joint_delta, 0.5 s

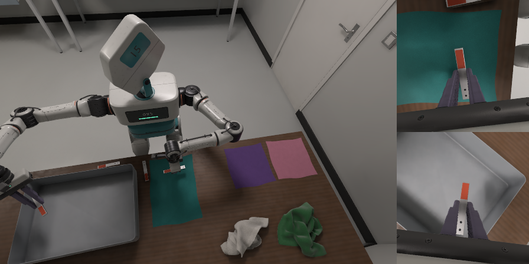R joints 129 85 -107 88 102 -90 -27, 459 -506 969, 34 18 -92, 52 -85 3, 18. L joints 95 32 -88 117 96 -92 -2, 370 92 852, 0 0 -100, -100 -7 0, 18. Torso joints 248. Base. Camera 748 82 1888, -49 16 -86, 20 98 6

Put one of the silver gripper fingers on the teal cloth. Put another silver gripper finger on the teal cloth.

R536497471652569512499492 L483475489485479510456492 B500500500
